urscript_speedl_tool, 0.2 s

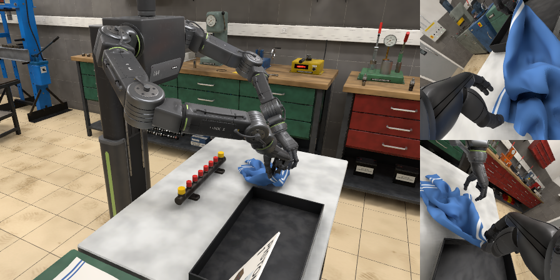R 196 483 865, 0 100 0, 85 0 53, 1, tips 13 29 105, 21 42 105, 6 42 106, -8 36 47, -18 35 43. L 277 548 1059, 0 100 0, -58 0 81, 50, tips 12 -8 104, 20 -70 105, 5 -71 105, -8 -34 55, -18 -33 50. Base. Camera 603, 0 40 92, 100 -1 0

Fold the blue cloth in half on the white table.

speedl(in_tool([0.000, 0.000, 0.000, 0.00, 0.00, 0.00]), a=5) # right
rq_move(255) # right
set_thumb([0.000, 0.000, 0.000]) # right
set_index([0.000, 0.000, 0.000]) # right
set_middle([0.000, 0.000, 0.000]) # right
set_ring([0.000, 0.000, 0.000]) # right
set_little([0.000, 0.000, 0.000]) # right
speedl(in_tool([-0.006, 0.005, 0.000, 0.00, 0.00, 0.00]), a=5) # left
rq_move(96) # left
set_thumb([0.000, 0.000, 0.000]) # left
set_index([0.000, 0.000, 0.000]) # left
set_middle([0.000, 0.000, 0.000]) # left
set_ring([0.000, 0.000, 0.000]) # left
set_little([0.000, 0.000, 0.000]) # left
set_base([0.000, 0.000, 0.00])
